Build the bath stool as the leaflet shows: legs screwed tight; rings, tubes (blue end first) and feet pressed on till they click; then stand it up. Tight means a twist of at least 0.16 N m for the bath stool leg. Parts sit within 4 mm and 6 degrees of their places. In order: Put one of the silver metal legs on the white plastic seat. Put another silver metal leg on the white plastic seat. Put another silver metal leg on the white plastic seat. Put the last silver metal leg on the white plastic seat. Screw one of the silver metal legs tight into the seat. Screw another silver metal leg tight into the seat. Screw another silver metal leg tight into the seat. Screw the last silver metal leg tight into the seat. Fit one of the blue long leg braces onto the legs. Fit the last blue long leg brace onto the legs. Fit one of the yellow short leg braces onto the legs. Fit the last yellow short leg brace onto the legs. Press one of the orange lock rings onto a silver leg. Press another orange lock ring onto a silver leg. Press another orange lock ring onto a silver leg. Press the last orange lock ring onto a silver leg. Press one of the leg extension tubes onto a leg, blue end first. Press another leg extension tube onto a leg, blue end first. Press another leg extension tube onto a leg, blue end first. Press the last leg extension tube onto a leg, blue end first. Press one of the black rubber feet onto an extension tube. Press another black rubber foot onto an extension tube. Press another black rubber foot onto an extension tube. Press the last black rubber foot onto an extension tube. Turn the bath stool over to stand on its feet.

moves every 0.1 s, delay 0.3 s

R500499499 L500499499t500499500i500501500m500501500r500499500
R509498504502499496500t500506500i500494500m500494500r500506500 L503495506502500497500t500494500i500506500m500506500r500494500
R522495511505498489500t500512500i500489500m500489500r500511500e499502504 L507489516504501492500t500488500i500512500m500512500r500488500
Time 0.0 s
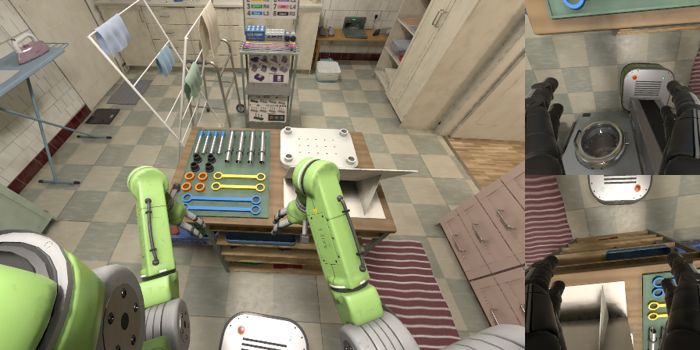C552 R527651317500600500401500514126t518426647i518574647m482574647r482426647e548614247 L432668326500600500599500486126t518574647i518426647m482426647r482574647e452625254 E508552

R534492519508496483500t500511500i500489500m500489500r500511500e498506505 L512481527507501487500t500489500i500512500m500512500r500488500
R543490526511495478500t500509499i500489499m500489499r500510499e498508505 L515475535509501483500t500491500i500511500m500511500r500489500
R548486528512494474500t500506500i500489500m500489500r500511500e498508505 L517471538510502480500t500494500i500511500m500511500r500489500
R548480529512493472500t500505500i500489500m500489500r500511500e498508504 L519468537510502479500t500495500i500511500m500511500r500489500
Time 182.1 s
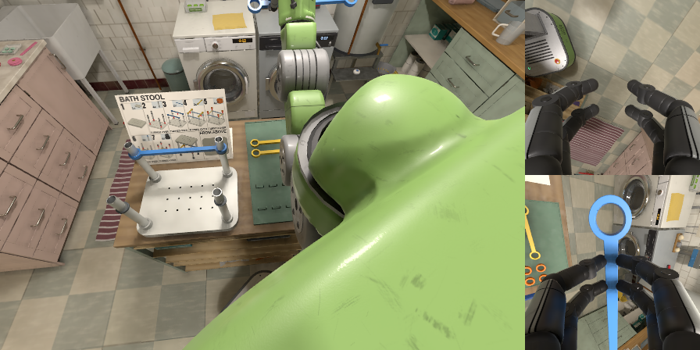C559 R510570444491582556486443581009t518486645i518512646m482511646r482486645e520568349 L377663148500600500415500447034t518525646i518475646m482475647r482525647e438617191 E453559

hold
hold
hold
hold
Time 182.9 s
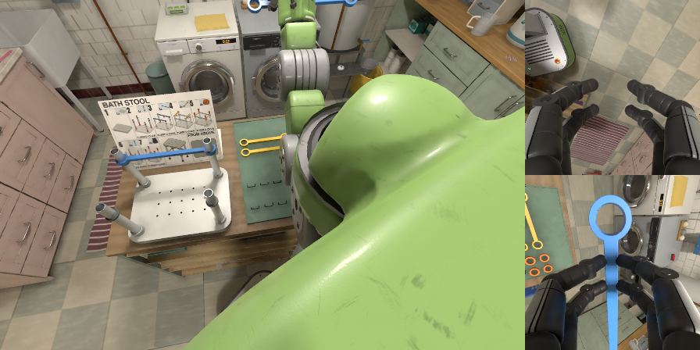C559 R510570444491582556486443581009t518486645i518512646m482511646r482486645e520568350 L377663148500600500415500447034t518525646i518475646m482475647r482525647e438617192 E453559

R455514464493499504500
R455514463492499503500
R455514462492498503500
R455515462493498503500e481506481
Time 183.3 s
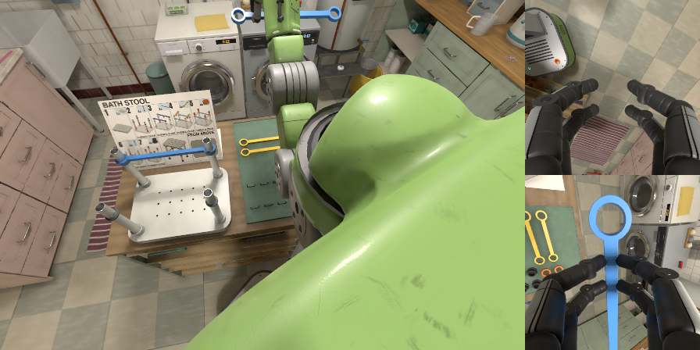C559 R496575433487585551488448584009t518486645i518512646m482511646r482486645e514572344 L377663149500600500415500447034t518525646i518475646m482475647r482525647e438617192 E453559

R456515462493499502500e481505482
R456515463492499501500e481503483
R456515462492499501500e482501483
R456515461492499500500e482502483
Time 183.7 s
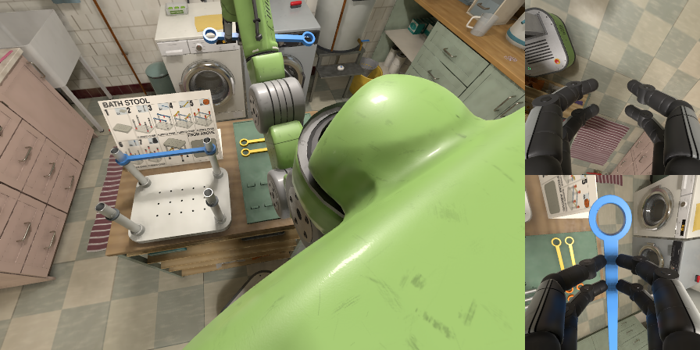C559 R474582415481589541489457589009t518486645i518512646m482511646r482486645e504576333 L377663149500600500415500447034t518525646i518475646m482475647r482525647e438617192 E453559

R459513462493500500500e483501484
R463513463494500500500e485499483 Le500500500
R469511467495499500500e488500486
R475509471495499499500e490499488 Le500501500
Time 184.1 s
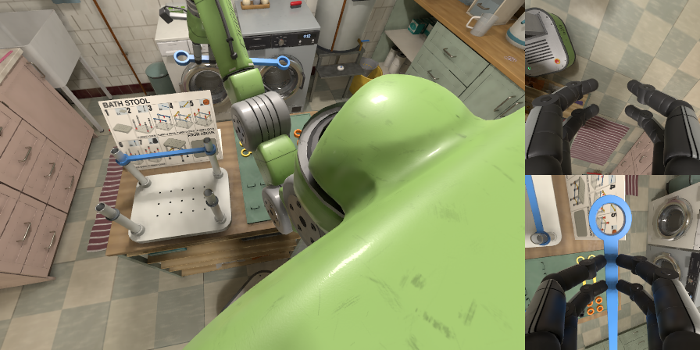C559 R457589401480593532488465593009t518486645i518512646m482511646r482486645e498578327 L377664149500600500415500447034t518525646i518475646m482475647r482525647e439617192 E453559

R475510469495500499500
R471512463495500499500
R469513457495500498500e486505483
R469514453495500498500e486506483
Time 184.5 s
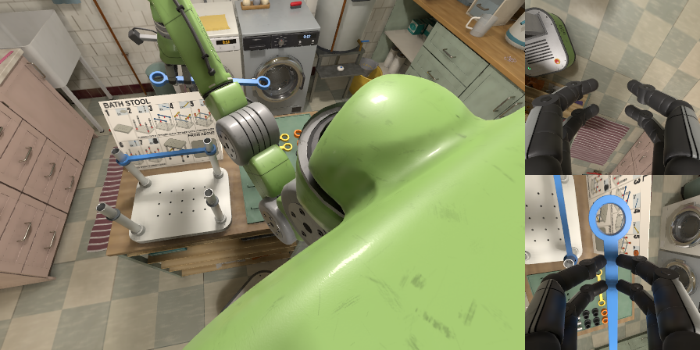C559 R442595386481595525488473595009t518486645i518512646m482511646r482486645e493579320 L377664149500600500415500447034t518525646i518475646m482475647r482525647e439618192 E453559

R470514451495499498500e487504481
R473514450495499497500e488504481
R475515449495500496500e488504481
R476516448496500497500
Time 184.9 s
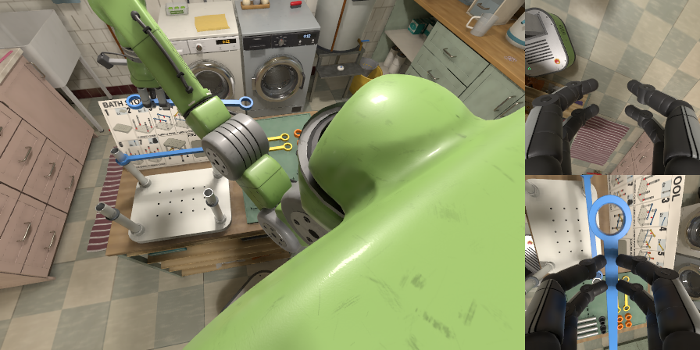C559 R429600368483597518487480597009t518486645i518512646m482511646r482486645e488580312 L377664149500600500415500447034t518525646i518475646m482475647r482525647e439617192 E453559

R477516449496500497500
R478518449496500496500
R479521450497500495500
R480524452498500496500
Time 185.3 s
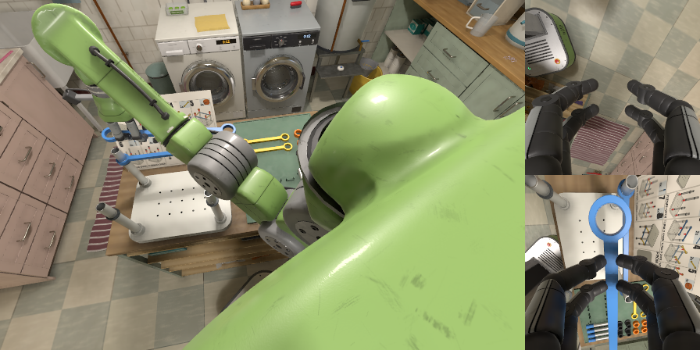C559 R415608343489599512486487598009t518486645i518512646m482511646r482486645e482581301 L377664149500600500415500447034t518525646i518475646m482475647r482525647e439617192 E453559

R484525460498500496500
R488525470498500496500
R492525479
R496525486499499499500
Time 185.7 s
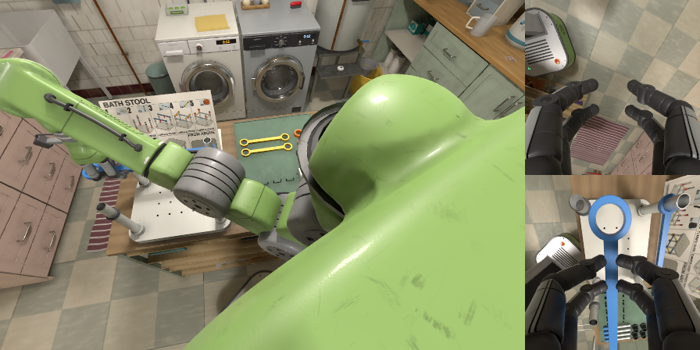C559 R407617324495600508486491599009t518486645i518512646m482511646r482486645e478582295 L377664149500600500415500447034t518525646i518475646m482475647r482525647e439617192 E453559

R499525492
R500522496500500500500e499517498 Le499499500
R502513499
R502503500
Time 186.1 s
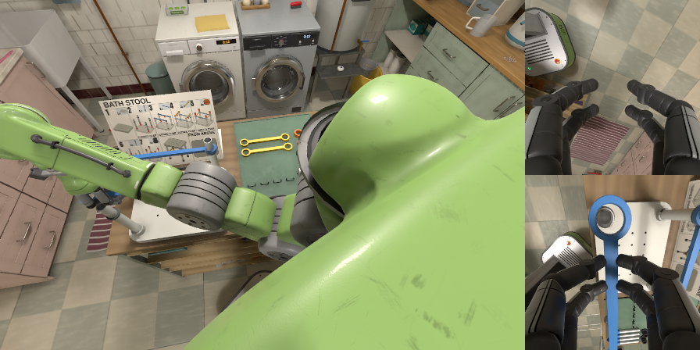C559 R402628314499600506485494599009t518486645i518511646m482511646r482486645e475586291 L377664149500600500415500447034t518525646i518475646m482475647r482525647e439617193 E453559

hold
hold
hold
hold
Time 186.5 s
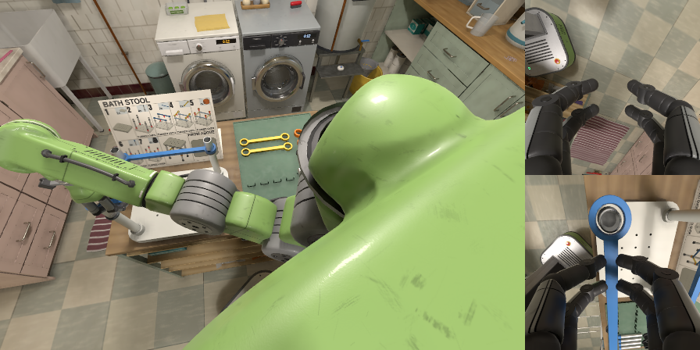C559 R402634312499600506485494599009t518486645i518511645m482511646r482486645e475590291 L377663149500600500415500447034t518525646i518475646m482475647r482525647e439617192 E453559

R503499502
hold
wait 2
R502503499
R502506499501500499500
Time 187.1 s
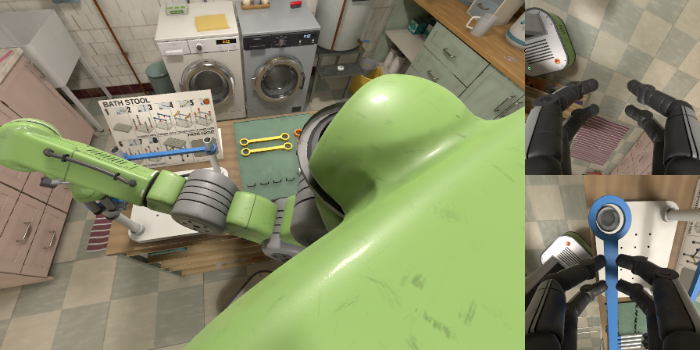C559 R402634313499600506485494599009t518486645i518511645m482511646r482486645e475591291 L377663149500600500415500447034t518525646i518475646m482475647r482525647e439617192 E453559

R502505499
R502502500
R502504500
R502507500
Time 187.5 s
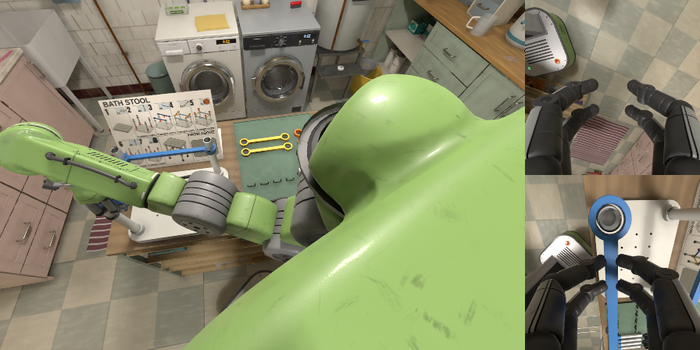C559 R402636313500600507485493599009t518486645i518511645m482511646r482486645e475591290 L377663149500600500415500447034t518525646i518475646m482475647r482525647e439617192 E453559

R502507500
R502506500
hold
hold
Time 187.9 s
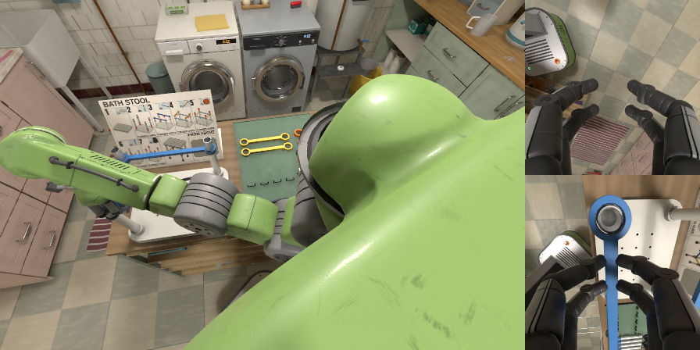C559 R402639313500600507485493599009t518486645i518511645m482511646r482486645e476593290 L377663149500600500415500447034t518525646i518475646m482475647r482525647e439617192 E453559

hold
R502510500i500459470m500459470r500540473
R502521500
R502525500
R501521500
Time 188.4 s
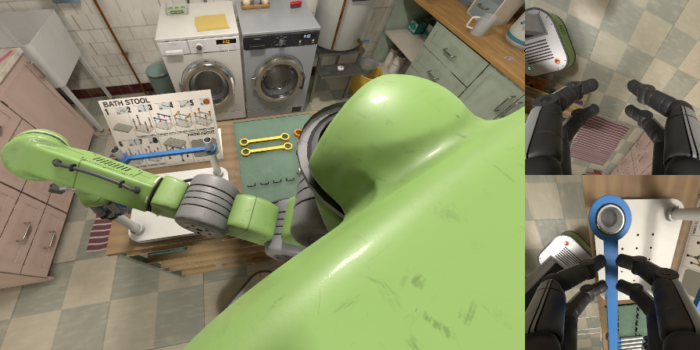C559 R402640313500600507485493599009t518486645i518511645m482511646r482486645e476594290 L377663149500600500415500447034t518525646i518475646m482475647r482525647e439617192 E453559

R502513500
hold
hold
Rt500522489i500467480m500467480r500532482
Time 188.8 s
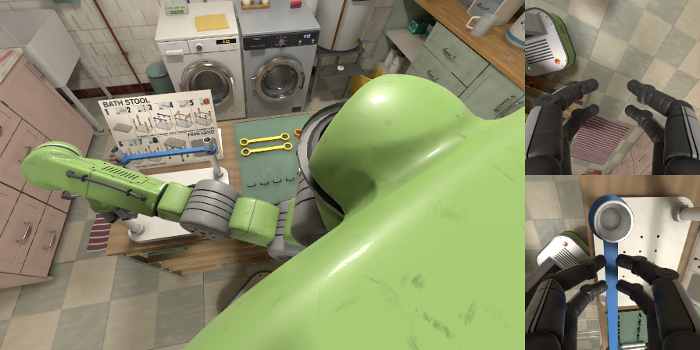C559 R402649313500600507485493599009t518486645i518511645m482511646r482486645e476599290 L377663149500600500415500447034t518525646i518475646m482475647r482525647e439617192 E453559

Rt500508497i500488495m500488495r500512496
Rt500499500i500500501m500500501r500500501
Rt500499500i500501500m500501500r500499500
R501500500t500498499i500501499m500501499r500499499
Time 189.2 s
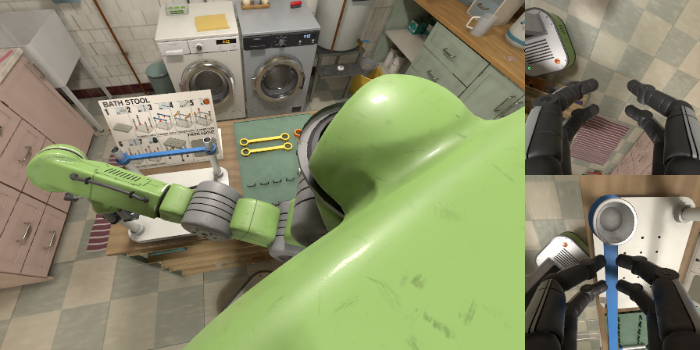C559 R402650313500600507485493599009t518486645i518511645m482511646r482486645e477600290 L377663149500600500415500447034t518525646i518475646m482475647r482525647e439617193 E453559

Rt500499500i500501499m500501499r500499499
hold
Rt500499500i500501500r500499500
R502497500
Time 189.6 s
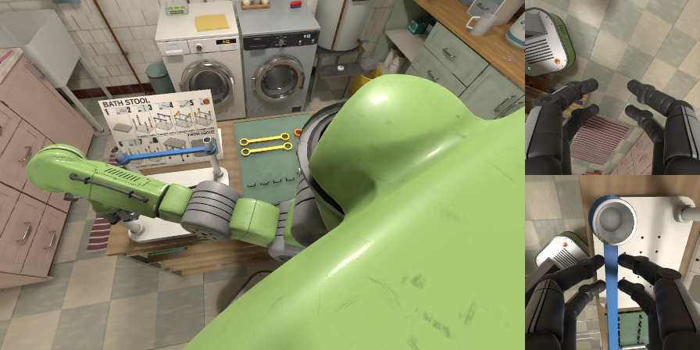C559 R402650313500600507485493599015t518483645i518514646m482514646r482483646e476600290 L377663149500600500415500447034t518525646i518475646m482475647r482525647e439617193 E453559

R502483500
R502468501i500501500m500501500
R503460504i500504500m500505500r500499500e495480503
R505462509t500499501r500498501
R508471518499500499500t500498502i500504501m500505501
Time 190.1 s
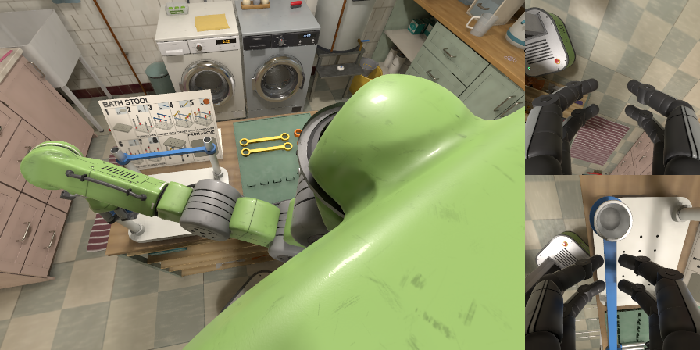C559 R402646313500600507485493599017t518482645i518515646m482514646r482482646e477598290 L377663149500600500415500447034t518525646i518475646m482475647r482525647e439617192 E453559

R514484529498500498500t500498501r500498501
R519493542498500499500
R523500552498500499500t500499500i500501500
R525505556498500499500e505506526 Le499499500
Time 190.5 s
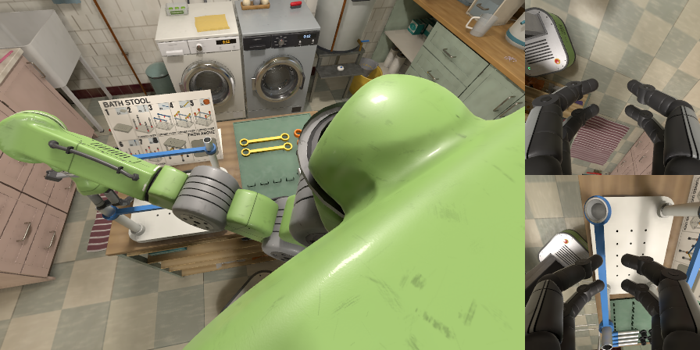C559 R405632319501600507485494599022t518481647i518519646m482519646r482481647e476590293 L377664149500600500415500447034t518525646i518475646m482475647r482525647e439617193 E453559

R526508557
R526511557499500500500
R526511556499500500500
R527513555
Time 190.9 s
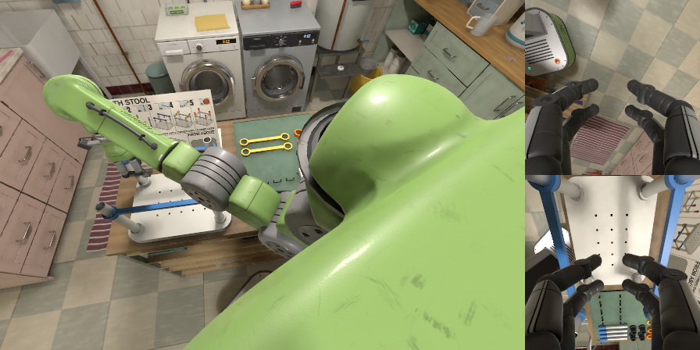C559 R414632341502600503485497599024t518480647i518520646m482520647r482480647e478589302 L377663149500600500415500447034t518525646i518475646m482475647r482525647e439616192 E453559

R528514554500500501500
R528514552500500501500
R528514547
R526513538500500500500
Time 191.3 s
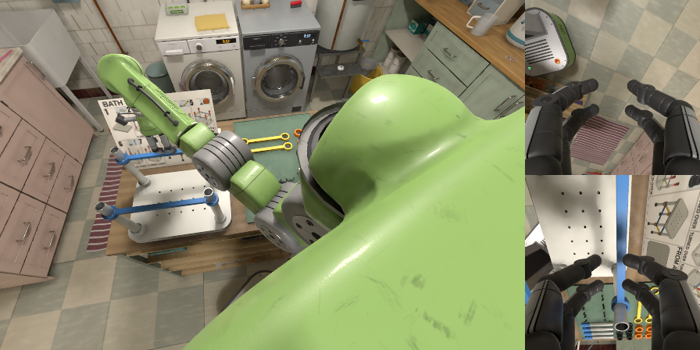C559 R425638365502600501485499599024t518480647i518520646m482520647r482480647e481591314 L377663149500600500415500447034t518525646i518475646m482475647r482525647e439616192 E453559

R525512530
R531516528501499501500
R540521529
R547526526500500501500
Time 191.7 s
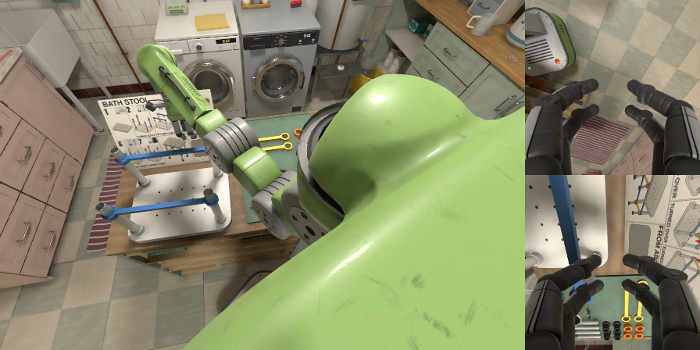C559 R436644384502600499485501599024t518480647i518520646m482520647r482480647e484593325 L377663149500600500415500447034t518525646i518475646m482475647r482525647e439616192 E453559

R551529521
R553531516
R554532513
R554532510501499500500
